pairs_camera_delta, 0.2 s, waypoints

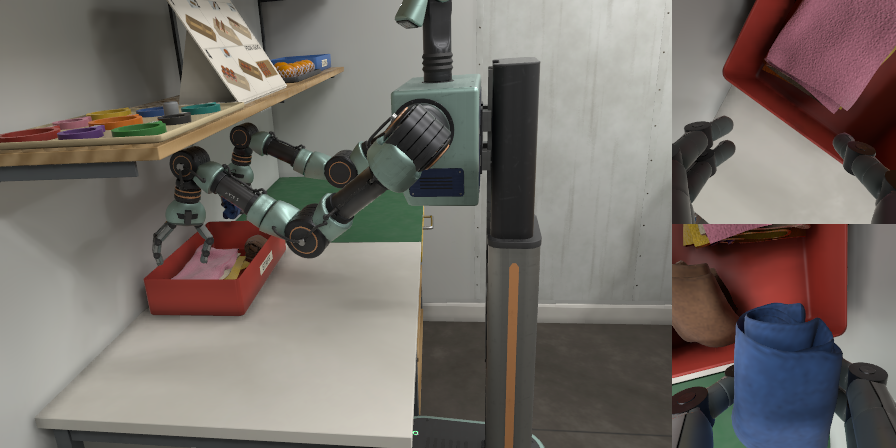R -317 -52 1716, -19 90 38, -95 -27 16, 22, tips 0 -24 145, 12 15 147, -12 16 146. L -369 80 1311, -17 92 34, 92 3 39, 86, tips 0 52 146, 12 -51 147, -12 -51 147. Base. Camera 630, -7 -94 -32

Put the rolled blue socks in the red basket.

R: position x=+0 y=+0 z=+0 rotation rx=-0.1 ry=+0.0 rz=+0.1 grip=-1 thumb thumb_x=+0 thumb_y=+0 thumb_z=+0 index index_x=+0 index_y=-1 index_z=+0 middle middle_x=+0 middle_y=-1 middle_z=+0 | L: position x=+0 y=+0 z=+0 rotation rx=-0.1 ry=+0.0 rz=+0.0 grip=+1 thumb thumb_x=+0 thumb_y=+0 thumb_z=+0 index index_x=+0 index_y=+1 index_z=-1 middle middle_x=+0 middle_y=+0 middle_z=+0 | base forward=+0 left=+0 turn_left=+3.9
